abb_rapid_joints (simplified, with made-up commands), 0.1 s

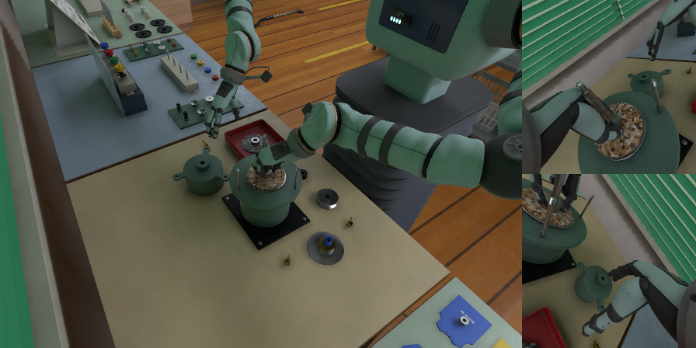R joints 65 66 -87 114 51 -52 80, 462 -199 154, 0 0 -100, 94 34 0, 81, tips 12 -10 103, 20 89 104, 5 89 105. L joints 63 39 -79 104 48 -60 101, 463 0 154, -4 -29 -96, -97 26 -4, 12, tips 13 -22 104, 13 -56 105, 6 -38 53. Torso joints 356. Base. Camera 761 421 686, -38 -57 -73, -84 54 2
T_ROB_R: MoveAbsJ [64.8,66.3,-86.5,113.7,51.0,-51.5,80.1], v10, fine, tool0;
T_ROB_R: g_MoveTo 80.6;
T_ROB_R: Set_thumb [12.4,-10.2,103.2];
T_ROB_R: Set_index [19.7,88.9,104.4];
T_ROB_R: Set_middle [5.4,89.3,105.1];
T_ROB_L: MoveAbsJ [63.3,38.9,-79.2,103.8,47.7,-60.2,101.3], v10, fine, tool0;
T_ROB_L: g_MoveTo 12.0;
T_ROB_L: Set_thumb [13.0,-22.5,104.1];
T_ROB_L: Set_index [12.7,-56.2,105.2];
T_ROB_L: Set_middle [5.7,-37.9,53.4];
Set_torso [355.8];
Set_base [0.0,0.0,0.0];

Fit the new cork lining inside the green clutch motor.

T_ROB_R: MoveAbsJ [65.2,63.4,-87.0,108.8,51.7,-48.9,76.6], v200, fine, tool0;
T_ROB_R: g_MoveTo 60.8;
T_ROB_R: Set_thumb [12.4,6.0,104.3];
T_ROB_R: Set_index [19.6,77.1,105.5];
T_ROB_R: Set_middle [5.5,76.3,105.0];
T_ROB_L: MoveAbsJ [63.3,38.9,-79.2,103.6,47.7,-60.1,101.2], v10, fine, tool0;
T_ROB_L: g_MoveTo 10.6;
T_ROB_L: Set_thumb [13.0,-22.4,104.1];
T_ROB_L: Set_middle [5.7,-38.0,53.4];
Set_base [0.1,0.0,0.0];
